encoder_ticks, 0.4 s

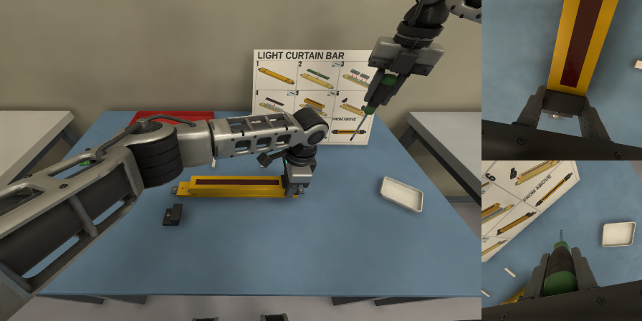R joints 104 50 -98 70 -82 96 -132, 526 -361 227, 0 0 -100, -48 -88 0, 29. L joints 72 -15 -90 60 73 -85 -17, 406 -150 28, 0 -1 -100, 100 -5 0, 44. Torso joints 460. Base. Head -2 49. Camera 118 -3 470, 66 -3 -75, -4 -100 0
3236,2618,934,2841,1113,3144,550,29,2867,1874,1021,2729,2876,1081,1856,44,460,0,0,2048,2021,2602

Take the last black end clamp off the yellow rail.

3237,2618,934,2842,1113,3144,550,19,2885,1881,1037,2767,2884,1055,1880,33,460,0,0,2048,2020,2602
